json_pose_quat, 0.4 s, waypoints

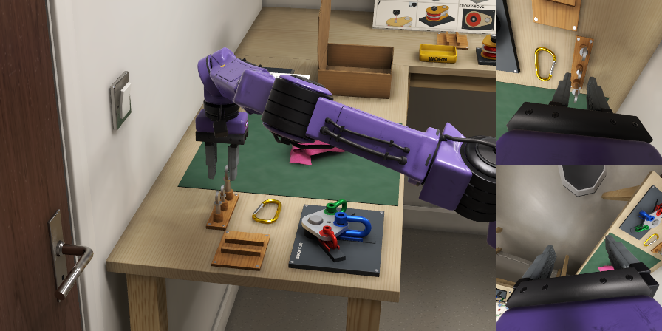R 345 -99 352, 0 0 -100, 0 100 0, 94. L 620 393 94, 0 0 -100, 62 78 0, 32. Camera -700 1032 839, 79 -42 -45, -47 -88 0
{"right": {"position": [0.345, -0.099, 0.352], "rotation": [0.000, 0.001, 1.000, 0.000], "gripper": 0.094}, "left": {"position": [0.620, 0.393, 0.094], "rotation": [0.000, -0.330, -0.944, 0.000], "gripper": 0.032}}

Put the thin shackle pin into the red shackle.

{"left": {"position": [0.621, 0.394, 0.057]}}
